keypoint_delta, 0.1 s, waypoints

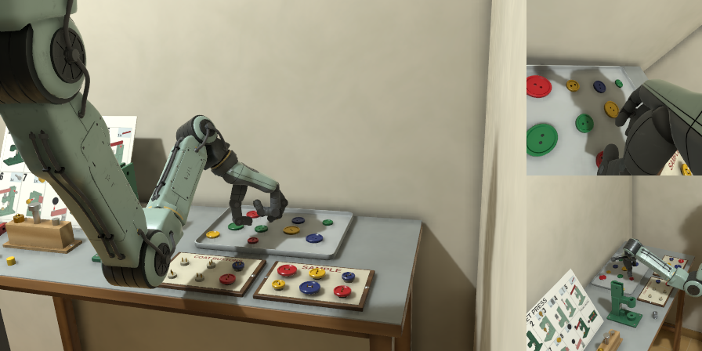R -44 529 1225, 2 100 -8, 98 0 22, 19, tips 22 30 129, 22 83 131, 8 53 89, -13 48 79. Base. Camera 568, -2 32 95, 100 7 0

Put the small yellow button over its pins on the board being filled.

R516500545503502513495501508t500500500i500500500m500500500r500500500 B500500500
